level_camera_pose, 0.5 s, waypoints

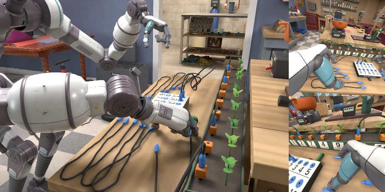R 96 390 704, 17 76 62, 95 3 -31, 72, tips 22 -5 153, 22 121 154, 9 54 92. L 61 211 1205, -7 77 -64, -99 0 11, 50, tips 21 -10 153, 22 -106 155, 9 -54 92. Base. Camera 409, 0 37 93, 100 0 0
R524598426517576562595503469072t500500500i500500500m500500500 L515553551493577436401500511050t500500500i500500500m500500500 B500500500

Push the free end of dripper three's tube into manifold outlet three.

R518597424506576565599504486071t500501500i500498500m500500499
